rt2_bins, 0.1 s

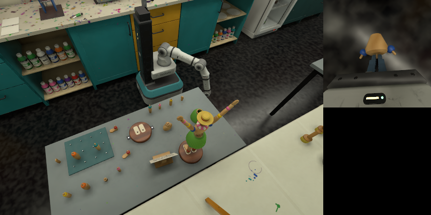R 341 -365 49, -31 30 -90, 69 72 0, 6. Base. Camera -549 -1325 1662, 23 52 -82, 92 -39 1

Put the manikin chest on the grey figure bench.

0 129 127 134 119 119 128 254 128 128 128
